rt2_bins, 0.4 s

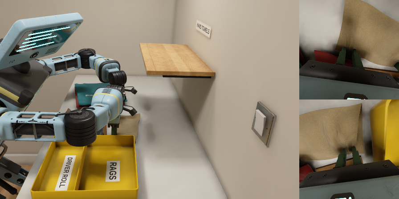R 517 -11 15, -1 1 -100, -7 -100 -1, 19. L 534 180 15, 2 0 -100, 0 -100 0, 19. Base. Camera 529 -1074 661, 12 91 -40, 99 -11 5

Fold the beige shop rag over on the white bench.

0 127 123 128 128 128 128 190 128 133 128 128 128 128 188 128 128 128
